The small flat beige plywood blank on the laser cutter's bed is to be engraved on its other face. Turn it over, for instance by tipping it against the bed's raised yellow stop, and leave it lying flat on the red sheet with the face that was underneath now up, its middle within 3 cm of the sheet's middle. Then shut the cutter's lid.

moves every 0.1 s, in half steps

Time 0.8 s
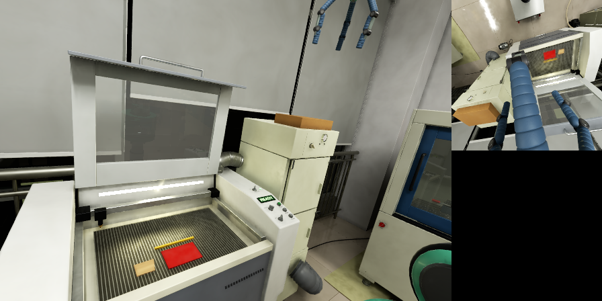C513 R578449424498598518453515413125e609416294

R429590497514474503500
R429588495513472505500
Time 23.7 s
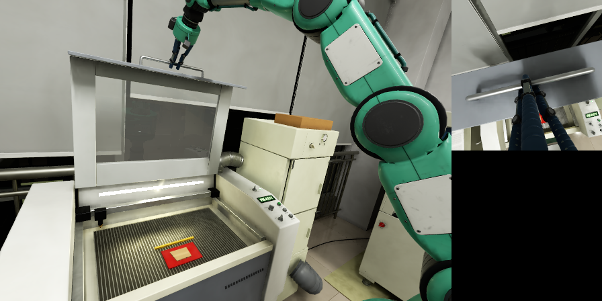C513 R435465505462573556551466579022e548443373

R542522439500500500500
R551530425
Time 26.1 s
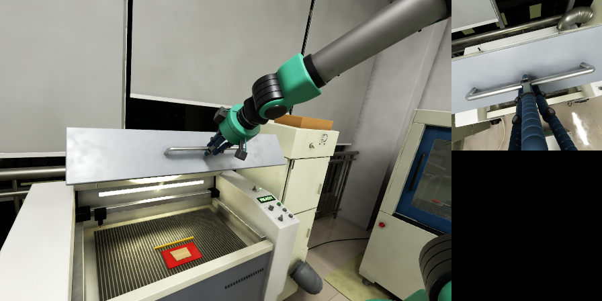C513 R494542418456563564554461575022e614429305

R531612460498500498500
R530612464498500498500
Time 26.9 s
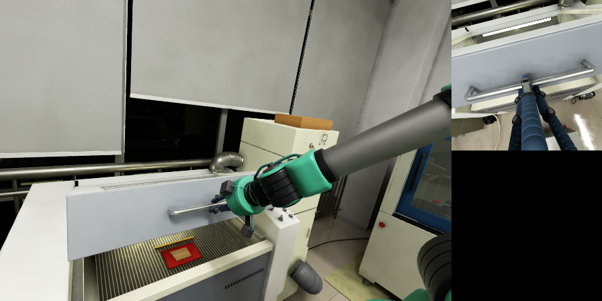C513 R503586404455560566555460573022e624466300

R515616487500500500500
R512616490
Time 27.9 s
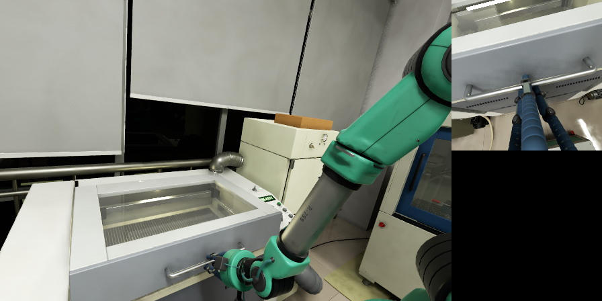C513 R505638402453557568555459573022e578476328

R503532505
R503518503
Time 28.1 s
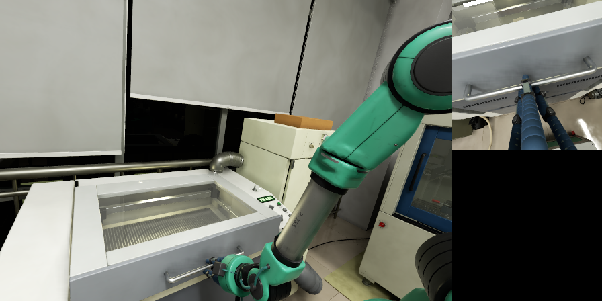C513 R505641402453556568556459572022e574478331

R503516503
R503514503
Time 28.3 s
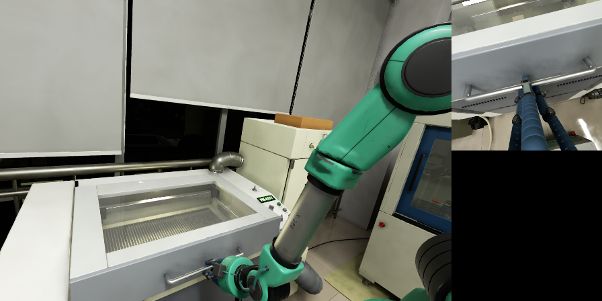C513 R505643402453557568556459572022e572479332

R503510503
R503508503
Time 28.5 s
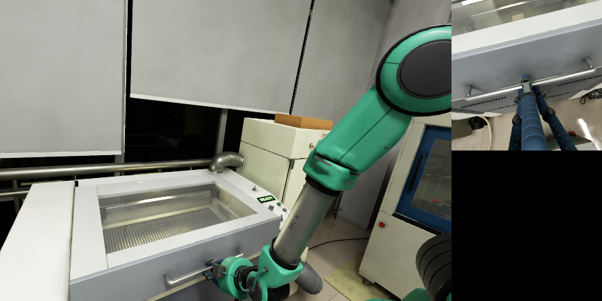C513 R505643402453557568556459572022e571479332

hold
hold
R503504503498502500530
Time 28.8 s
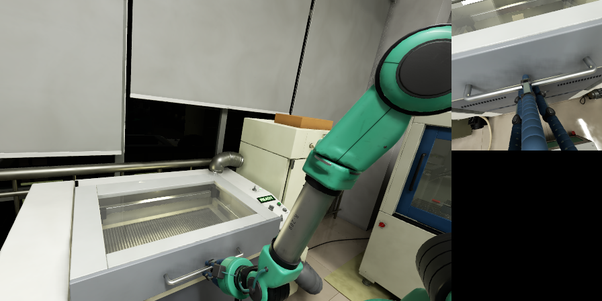C513 R505643402453557568555459572022e571479332

R503500503
hold
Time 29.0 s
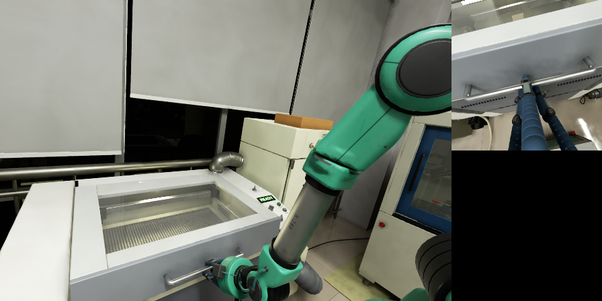C513 R505643402454557568556459572027e571479332

hold
R502498500500500498500
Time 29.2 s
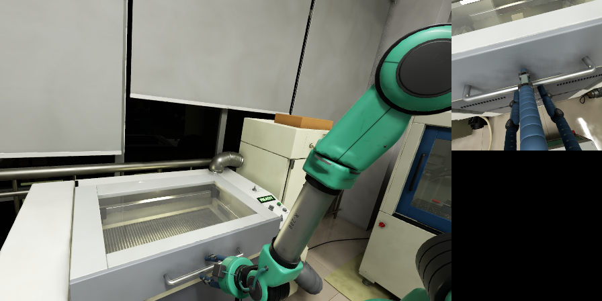C513 R505643402454557568556459572052e571479332

R502496498
R509488486500500500500
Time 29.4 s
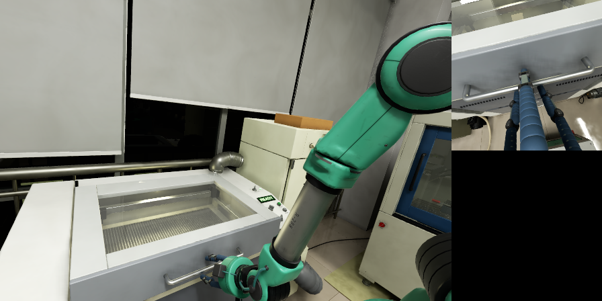C513 R506642401454557568556459572052e572478332

R518476473
R520458472497500497500
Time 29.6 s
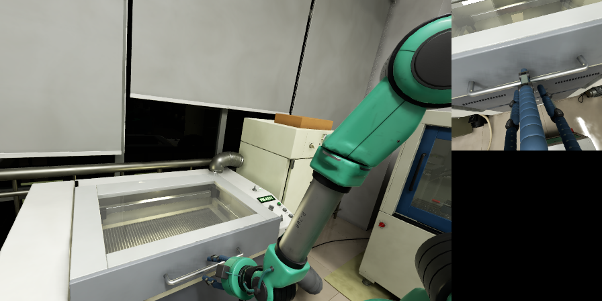C513 R508640398454557568555459572052e573476330

R515442477491500494500
R509422486486500491500
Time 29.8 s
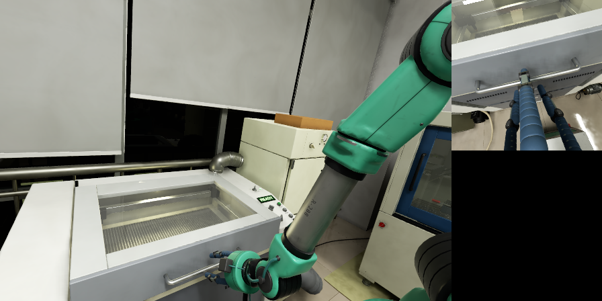C513 R509633396455561565554460574052e578469327

R506408491482500488500
R503404497481500486500
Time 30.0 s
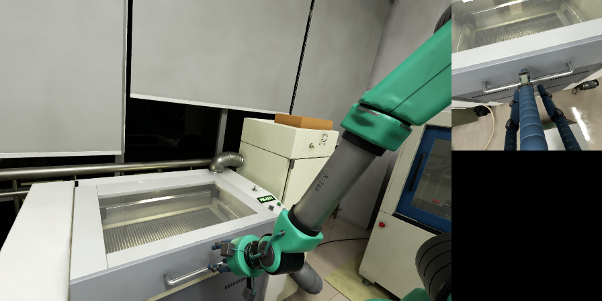C513 R510623395458567561552463577052e585459324

R503408497481502486500
R501424496484502488500
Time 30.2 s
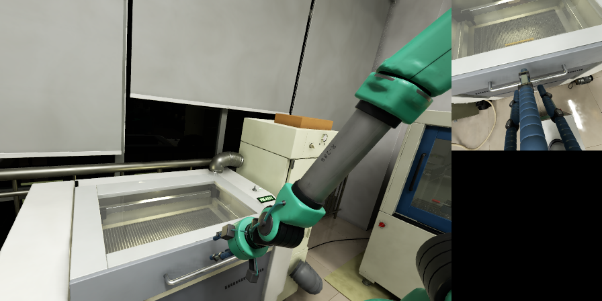C513 R510613395462573557551466579052e590449321

R500448498487500493500
R498472500493500496500
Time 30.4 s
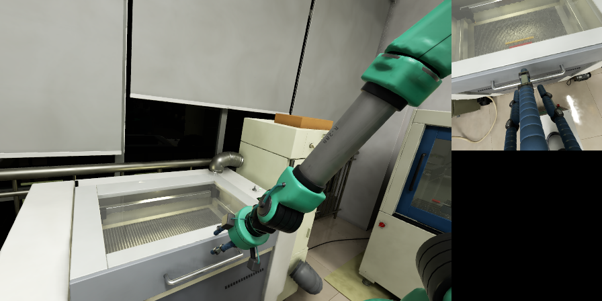C513 R510609395463576553550468580052e592443320

hold
hold
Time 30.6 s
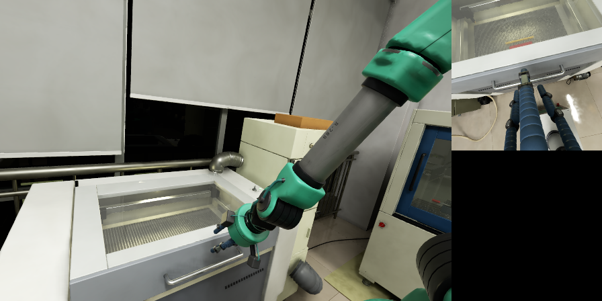C513 R510608395463576553550468580052e592441320

hold
R502498500
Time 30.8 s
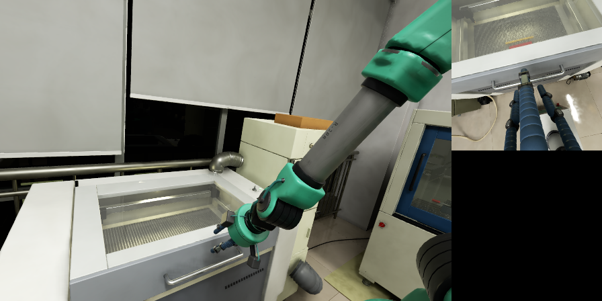C513 R510608395463576553550468580052e592441320

hold
hold
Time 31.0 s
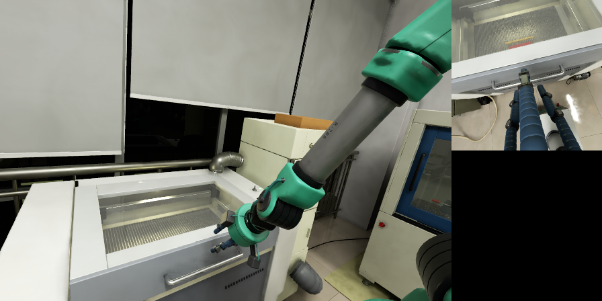C513 R510608395464576553550468580052e592441320

hold
hold
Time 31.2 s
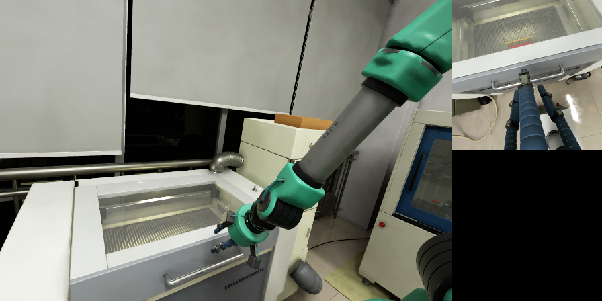C513 R510608395464576553550468580052e592441320

R500500500
hold
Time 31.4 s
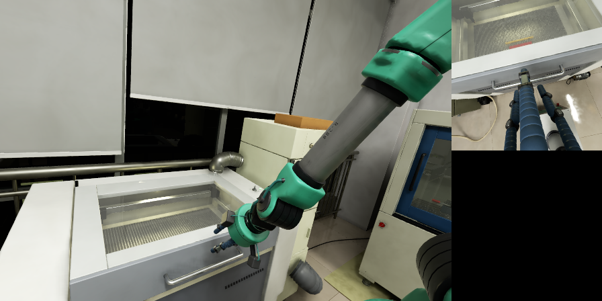C513 R510608395464576553550468580052e592441320

done
